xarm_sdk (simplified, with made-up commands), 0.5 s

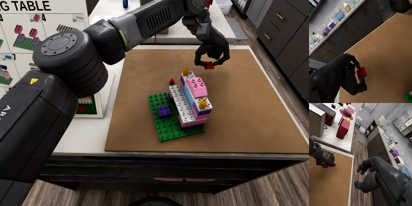R 480 -287 313, 0 0 -100, 94 -35 0, 27, tips 15 25 125, 24 67 125, 6 68 126, -10 40 66, -22 39 59. L 590 -169 51, 1 1 -100, -11 99 1, 16, tips 17 -25 107, 18 -67 108, 6 -45 63, -10 -43 56, -22 -41 51. Base. Head 2 42. Camera 170 0 387, 60 3 -80, 3 -100 -1
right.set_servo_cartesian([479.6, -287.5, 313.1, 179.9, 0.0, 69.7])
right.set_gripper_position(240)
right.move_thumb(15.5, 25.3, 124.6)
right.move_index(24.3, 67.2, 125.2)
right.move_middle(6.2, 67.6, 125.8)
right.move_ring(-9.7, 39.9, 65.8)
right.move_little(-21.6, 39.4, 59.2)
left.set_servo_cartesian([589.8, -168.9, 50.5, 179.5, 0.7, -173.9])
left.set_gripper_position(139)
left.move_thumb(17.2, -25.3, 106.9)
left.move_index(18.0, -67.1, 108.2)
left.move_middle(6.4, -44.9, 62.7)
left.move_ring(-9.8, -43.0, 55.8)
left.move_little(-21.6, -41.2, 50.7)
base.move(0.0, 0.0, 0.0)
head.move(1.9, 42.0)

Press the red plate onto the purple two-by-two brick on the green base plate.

right.set_servo_cartesian([479.4, -287.1, 313.7, 179.8, 0.0, 69.7])
right.set_gripper_position(244)
right.move_thumb(15.6, 24.6, 124.6)
right.move_index(24.3, 67.3, 125.2)
right.move_ring(-9.8, 39.8, 65.8)
right.move_little(-21.4, 39.4, 58.5)
left.set_servo_cartesian([528.8, -118.0, 144.7, 180.0, 0.3, -141.1])
left.set_gripper_position(3)
left.move_thumb(18.0, -37.1, 101.9)
left.move_index(19.8, -55.0, 102.2)
left.move_middle(6.4, -44.9, 62.6)
left.move_ring(-9.9, -43.2, 55.7)
left.move_little(-21.2, -41.2, 50.6)
head.move(2.0, 42.0)
